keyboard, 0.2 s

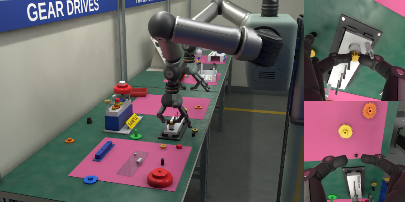R 183 521 1734, 0 100 0, 96 0 -27, 21, tips 0 -21 129, 23 102 129, 0 18 130, -23 103 129. L 81 585 1429, 0 100 0, -100 0 -4, 10, tips 0 16 128, 23 -78 145, 0 -11 131, -23 -78 145. Base. Camera 642, 0 32 95, 100 1 0

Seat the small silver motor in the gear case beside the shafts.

L> d1 f5 e1 x10
